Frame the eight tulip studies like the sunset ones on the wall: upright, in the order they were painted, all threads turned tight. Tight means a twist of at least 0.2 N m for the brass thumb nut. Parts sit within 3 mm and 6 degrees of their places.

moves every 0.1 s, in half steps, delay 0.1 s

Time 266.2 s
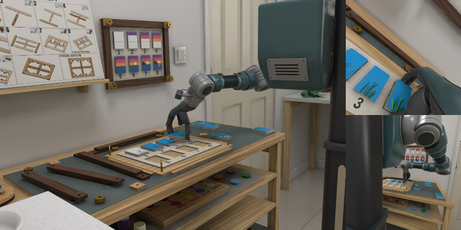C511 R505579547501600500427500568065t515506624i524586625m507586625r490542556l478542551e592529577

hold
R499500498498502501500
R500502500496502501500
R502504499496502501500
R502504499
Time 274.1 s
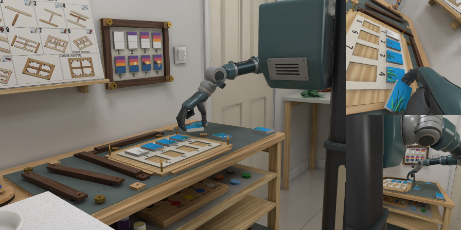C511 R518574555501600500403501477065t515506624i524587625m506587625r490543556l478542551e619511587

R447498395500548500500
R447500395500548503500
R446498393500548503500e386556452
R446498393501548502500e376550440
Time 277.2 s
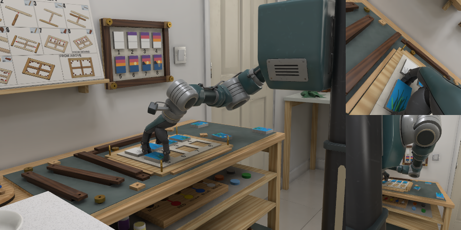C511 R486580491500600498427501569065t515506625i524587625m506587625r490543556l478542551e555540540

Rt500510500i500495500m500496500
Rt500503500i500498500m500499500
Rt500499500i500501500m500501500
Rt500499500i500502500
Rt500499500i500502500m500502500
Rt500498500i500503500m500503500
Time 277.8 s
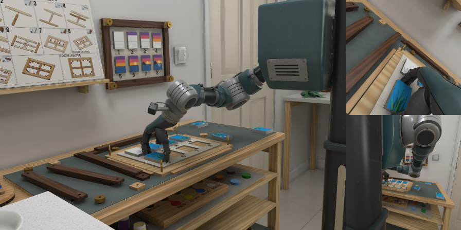C511 R486580491500600499427501569069t515504625i524588625m506588625r490543556l478542551e555540540

Rt500496500i500504500m500505500
Rt500497500m500505500
Rt500499500m500505500
hold
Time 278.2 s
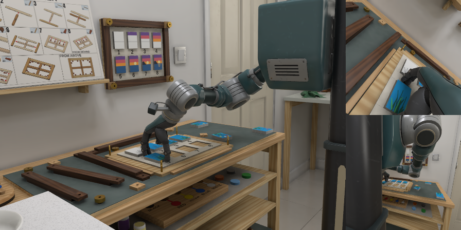C511 R486580491500600499427501569076t515501625i524592625m506592625r490543556l478542551e555540540

hold
R502492499
R503482500m500500501
R512468506500492500500i500501500r500498502l500499501
R525458517500480500500m500498500r500499504l500499503e508470548
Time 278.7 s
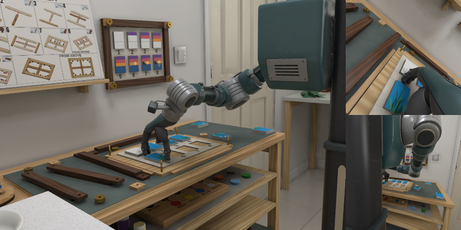C511 R486579491500600499427501569077t515501625i524592625m506595625r490543556l478542551e555540540

R545460534500464500500r500498507l501497504e532462584
R562472551500450500500i499500500l501499505e563466605
R579486564500438500500r500500504e598470619
R589494571502428499500t500499500r500500502l500500503e623460623
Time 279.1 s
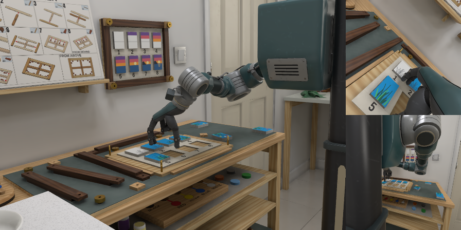C511 R494571498500600499413501549077t515501625i524593625m506593625r490541562l479539556e562534555

R593500573500424497500r500500502e641450615
R592500571499424498500l500500502e649438599
R592500571500424500500r500500502e651426580
R591500570500426500500r500499501
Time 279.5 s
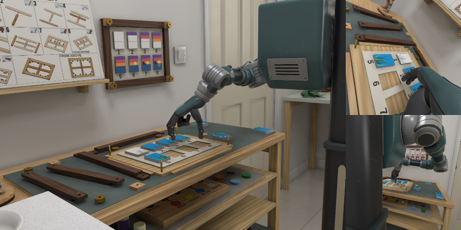C511 R513571513501600500400501498078t515500625i523593625m506593625r490541565l478539559e590524579

R583500566499432498500
R575500562499436498500
R570500558499440498500
R567500557500442500500
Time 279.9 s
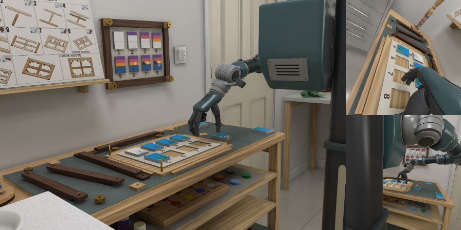C511 R532571527501600500413501450078t515500625i523593625m506593625r490540566l478539559e616508588

R567500557500442500500
R573502563499436498500
R581502567500430497500
R588500569499426498500e547490490
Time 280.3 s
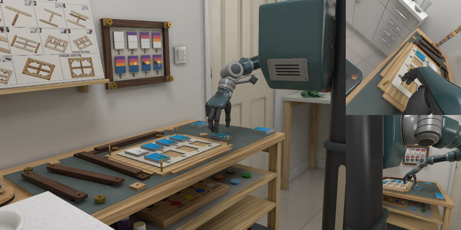C511 R546571540500600501442501418078t515500625i523593625m506593625r490540566l478539559e631501588

R591500570499424498500e534486492
R590500573499424498500
R592502574500424497500
R592500574502424496500
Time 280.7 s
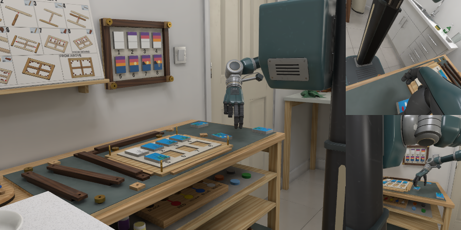C511 R565571555499600500492500400078t515500625i523593625m506593625r490540566l478539559e640498586

R592500574502424496500
R585508569500428497500e516490495
R575520562500436497500e510488497
R556524546502452496500
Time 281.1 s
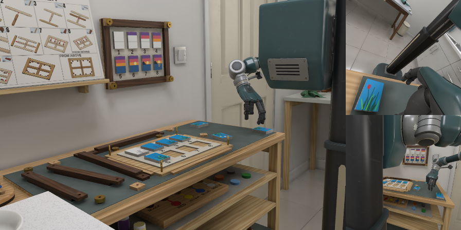C511 R584571570499600500544500410078t515500625i523593625m506593625r490540566l478539559e645497584

R538522532502468496500
R521514515502482496500
R508506504
R500500500
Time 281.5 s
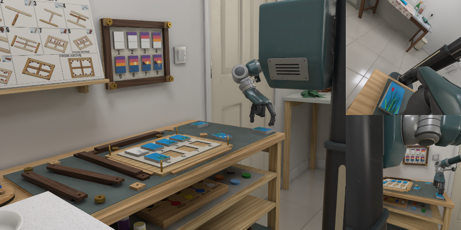C511 R592576577500600499565500424078t515500625i523593625m506593625r490540566l478539559e646497584

hold
hold
hold
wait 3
R499506496
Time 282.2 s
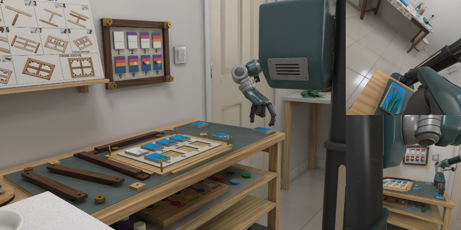C511 R592576578500600500566500424078t515500625i523593625m506593625r490540566l478539559e645497584

R501512494
R502520493
R502524496
R500524497
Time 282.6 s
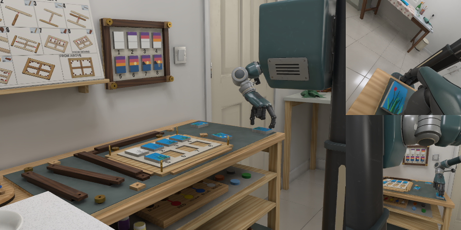C511 R593579577500600500566500424078t515500625i523593625m506593625r490540566l478539559e645497584

R500520497
R500516497
R500508497
R500502497
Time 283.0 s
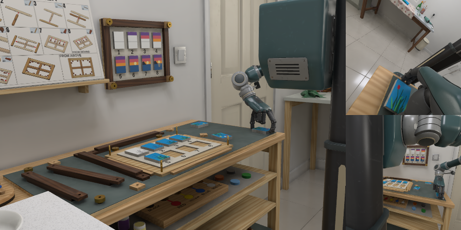C511 R593583577500600500566500424078t515500625i523593625m506593625r490540566l478539559e644499584

R500500497
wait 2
Rt500504500i500495500m500495500
hold
Rt500504500i500495500m500495500
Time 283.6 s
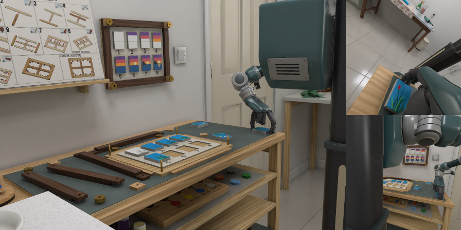C511 R593583577500600500566500424073t515502625i523590625m506590625r490540566l478539559e644499584

Rt500504500i500495500m500495500
Rt500504500i500495500m500495500
Rt500501500i500499500m500499500
Rt500506500i500499500m500499500r500500499l501500499
Rt501511500i500497500m500497499r500500497l501500497
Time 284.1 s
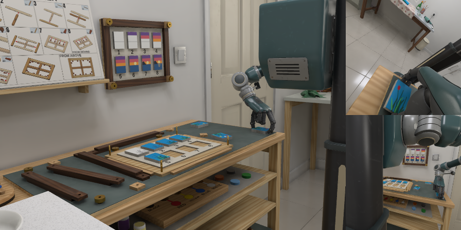C511 R593583577500600500566500424068t515503624i523586625m506586625r490540566l478539559e644499584

Rt501513500i500495500m500495499
Rt501511500r500500497l501500497
R495494494500504500500t500512500i500492500m500493500r500500497
R485488486500512500500r500500497l500500498
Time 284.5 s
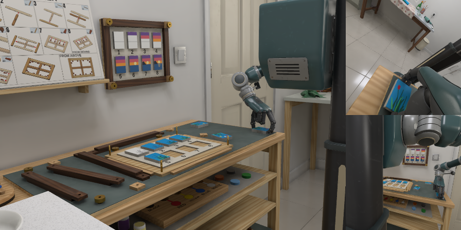C511 R593583577500600500565500424066t515506624i524586625m506586625r490540562l479539556e644499584

R469474475501528502500r500500497l500500498
R453460463501544502500
R438456449500558500500t501513500i499494500r500501497l500501498e497490502
R428466439498568501500e492492503
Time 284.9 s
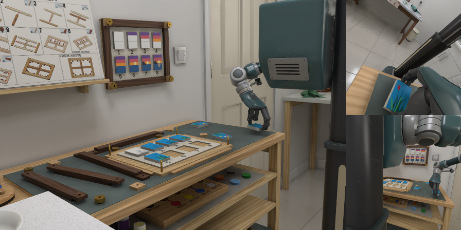C511 R585577571500600500546500411065t515505624i524586625m506586625r491540559l479539553e644499584

R421478436498572501500
R420490435498574501500r499501499l500501499
R420496435498576501500
R420500435501576502500
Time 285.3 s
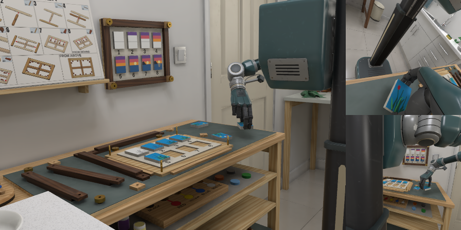C511 R569573558501600500495500400065t515505624i523586625m506586625r490541557l478541552e642498585

R420500435501576502500r500502499l500501499e484500505
R419500433501576502500e478504507
R422500438500572503500e469504508
R431500444500564503500
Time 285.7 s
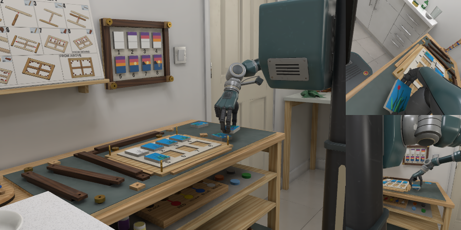C511 R552573546501600500444501417065t515505624i523586625m506586625r490543556l478542551e638499586

R438500449500558503500
R442500448501556502500e452532503
R442500448501556502500e451546501
R438500449501558502500e436554497
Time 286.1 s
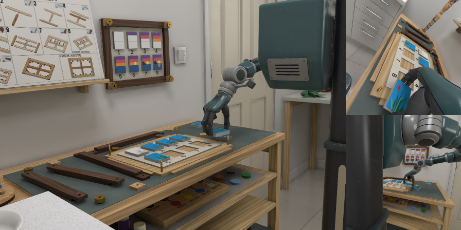C511 R539573535501600500415501448065t515505624i523586625m506586625r490543556l478542551e628502588

R429500443501566502500
R421500436501572502500
R417500434500576503500
R417500434501578502500
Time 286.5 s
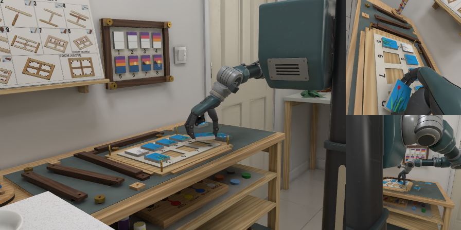C511 R524574524501600500400501493065t515505624i523586625m506586625r490543556l478542551e610516586

R417500434501578502500
R420502435501576502500e358562408
R429512440503568500500e379548403
R441520449502558499500e406540405
